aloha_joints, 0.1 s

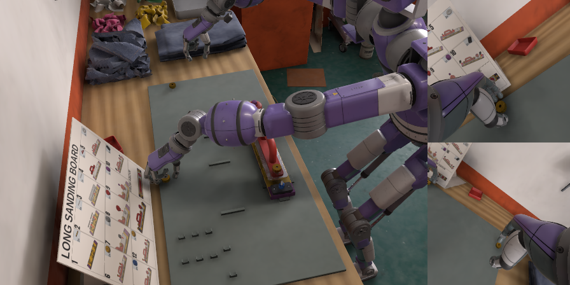R joints 110 71 -76 100 69 -64 32, 570 -351 161, 0 0 -100, 100 0 0, 22, tips 15 21 124, 15 73 125, 6 44 74, -10 40 66. L joints 110 2 -102 30 74 -45 39, 746 53 27, 0 0 -100, -100 1 0, 38, tips 15 -20 124, 24 -73 126, 6 -73 126, -10 -40 66. Torso joints 397. Base. Camera 695 855 915, -9 -71 -70, -98 19 -7
[1.928, 0.040, -1.788, 0.531, 1.287, -0.786, 0.685, 0.40, 0.015, -0.020, 0.124, 0.024, -0.073, 0.126, 0.006, -0.073, 0.126, -0.010, -0.040, 0.066, 1.916, 1.239, -1.320, 1.747, 1.212, -1.115, 0.558, 0.23, 0.015, 0.021, 0.124, 0.015, 0.073, 0.125, 0.006, 0.044, 0.074, -0.010, 0.040, 0.066, 0.397, 0.000, 0.000, 0.000]

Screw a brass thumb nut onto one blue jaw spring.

[1.925, 0.038, -1.788, 0.527, 1.285, -0.783, 0.686, 0.39, 0.015, -0.020, 0.125, 0.024, -0.073, 0.126, 0.006, -0.073, 0.126, -0.010, -0.040, 0.066, 1.916, 1.239, -1.320, 1.747, 1.212, -1.115, 0.558, 0.23, 0.015, 0.022, 0.124, 0.015, 0.073, 0.125, 0.006, 0.044, 0.074, -0.010, 0.040, 0.065, 0.397, 0.000, 0.000, 0.000]
